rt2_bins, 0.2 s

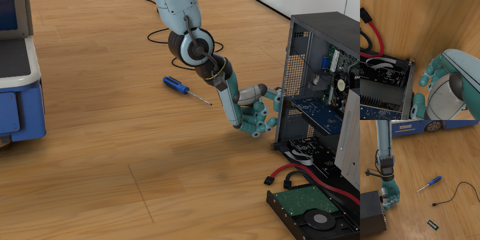R 430 768 68, 23 96 -18, -20 -13 -97, 6, tips 20 39 128, 21 74 130, 7 51 88, -12 48 78, -25 46 71. Camera 1283 235 573, -83 29 -47, 32 95 3

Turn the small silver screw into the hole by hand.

0 128 128 132 128 128 128 237 128 128 128 128 128 128 128 128 128 128 128 128 128 128 128
